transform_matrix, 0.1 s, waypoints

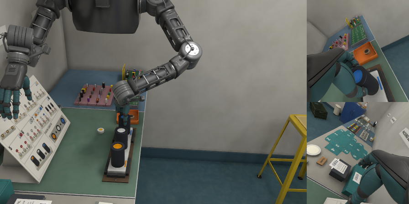R 678 -162 1162, 0 0 -100, 100 0 0, 96, tips 15 -12 123, 21 106 124, 4 106 125, -13 107 122. L 354 129 927, 0 0 -100, 98 22 0, 48, tips 17 -14 124, 23 -77 125, 6 -76 125, -10 -43 56. Base. Camera 1442 264 1626, -88 0 -48, -3 100 5
right matrix: 0.000 1.000 -0.001 0.678 1.000 0.000 -0.001 -0.162 -0.001 -0.001 -1.000 1.162; gripper: 0.096; thumb: 0.015 -0.012 0.123; index: 0.021 0.106 0.124; middle: 0.004 0.106 0.125; ring: -0.013 0.107 0.122
left matrix: -0.216 0.976 -0.002 0.354 0.976 0.216 -0.004 0.129 -0.003 -0.003 -1.000 0.927; gripper: 0.048; thumb: 0.017 -0.014 0.124; index: 0.023 -0.077 0.125; middle: 0.006 -0.076 0.125; ring: -0.010 -0.043 0.056
base: 0.000 0.000 0.000

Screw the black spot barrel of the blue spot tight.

right matrix: -0.001 1.000 0.000 0.678 1.000 0.001 0.000 -0.162 0.000 0.000 -1.000 1.163
left matrix: -0.025 1.000 -0.002 0.355 1.000 0.025 -0.005 0.131 -0.005 -0.002 -1.000 0.927; gripper: 0.033; thumb: 0.017 -0.046 0.117; index: 0.022 -0.059 0.121; middle: 0.006 -0.060 0.120; ring: -0.010 -0.042 0.057
